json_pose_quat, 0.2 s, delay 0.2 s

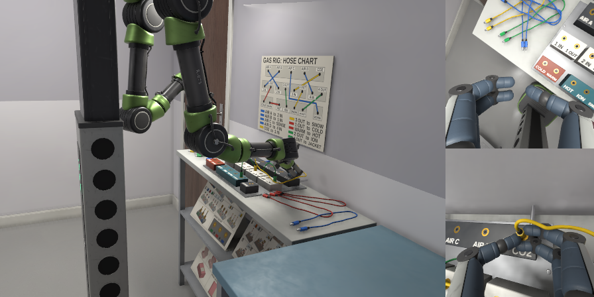R 621 -20 899, 65 28 -71, 20 -96 -19, 0, tips 0 -6 128, 12 13 133, -12 0 127. L 357 339 1060, 11 33 -94, 48 -84 -24, 16, tips 0 17 129, 12 -16 131, -12 -16 130. Base. Camera -215 -1117 1334, 41 88 -24, 91 -42 3
{"right": {"position": [0.621, -0.020, 0.899], "rotation": [0.127, -0.923, -0.058, -0.359], "gripper": 0.000, "thumb": [0.000, -0.006, 0.128], "index": [0.012, 0.013, 0.133], "middle": [-0.012, 0.000, 0.127]}, "left": {"position": [0.357, 0.339, 1.060], "rotation": [0.148, -0.955, -0.238, -0.093], "gripper": 0.016, "thumb": [0.000, 0.017, 0.129], "index": [0.012, -0.016, 0.131], "middle": [-0.012, -0.016, 0.130]}, "base": [0.000, 0.000, 0.000]}

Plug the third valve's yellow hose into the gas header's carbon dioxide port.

{"right": {"position": [0.620, -0.022, 0.886], "rotation": [0.126, -0.924, -0.058, -0.357], "thumb": [0.000, 0.008, 0.116], "index": [0.012, -0.005, 0.122], "middle": [-0.012, -0.007, 0.123]}, "left": {"index": [0.012, -0.017, 0.130], "middle": [-0.012, -0.016, 0.131]}}
